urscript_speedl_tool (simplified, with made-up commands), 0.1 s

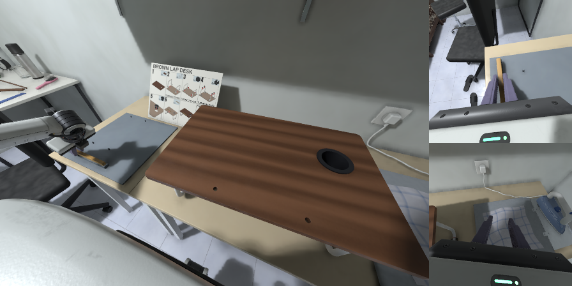R 584 223 119, 44 76 48, 74 0 -68, 45. L -597 460 419, -59 77 25, 38 0 92, 16. Base. Head 22 45. Camera 502, 0 70 71, 100 0 0

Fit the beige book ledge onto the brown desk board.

right: speedl(in_tool([0.000, 0.000, 0.000, 0.00, 0.00, 0.00]), a=5)
right: rq_move(165)
left: speedl(in_tool([0.000, 0.000, 0.000, 0.00, 0.00, 0.00]), a=5)
left: rq_move(255)
set_base([0.000, 0.000, 0.00])
set_head([0.00, 0.00])
